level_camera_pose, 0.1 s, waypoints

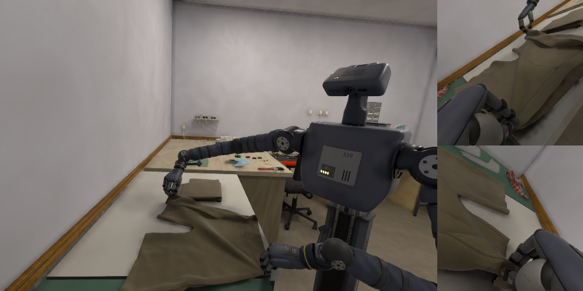R -202 469 966, -6 98 -19, -29 -20 -94, 0, tips 18 46 121, 15 61 126, 3 54 124, -12 51 122, -28 53 109. L 199 506 565, -21 93 30, 89 31 -33, 0, tips 11 -51 120, 21 -56 126, 4 -59 128, -13 -47 122, -28 -49 109. Base. Camera 532, 1 20 98, 100 -6 0
R449617491494598481471480406000t500500500i500500500m500500500r500500500l500500500 L550627391479593530589531467000t500500500i500500500m500500500r500500500l500500500 B500500500

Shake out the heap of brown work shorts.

R448617498492597478467476409000t502525486i505476490m501493496r500501500l500501500 Lt509479488i499523490m501516492l500499500
